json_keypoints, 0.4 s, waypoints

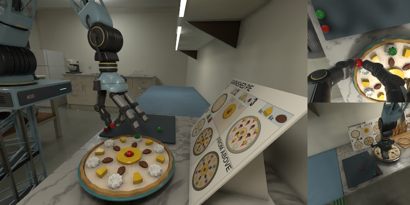R 546 -134 106, 3 -1 -100, 94 -34 3, 13, tips 0 -19 176, 30 122 160, 0 17 178, -30 118 162. Camera 714 -603 305, -4 97 -25, 100 5 3
{"arm": {"points": [543.0, -132.3, 226.4, 530.7, -127.9, 106.0, 562.0, -139.3, 107.0], "thumb": [0.0, -19.3, 175.9], "index": [30.3, 121.8, 159.7], "middle": [0.0, 17.4, 178.0], "ring": [-30.3, 118.3, 161.7]}}

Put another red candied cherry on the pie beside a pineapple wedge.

{"arm": {"points": [548.3, -185.7, 213.2, 538.1, -182.6, 92.8, 565.5, -192.7, 93.8], "thumb": [0.0, -17.9, 175.4], "index": [30.3, 122.3, 159.3], "middle": [0.0, 14.9, 177.7], "ring": [-30.3, 117.9, 162.0]}}
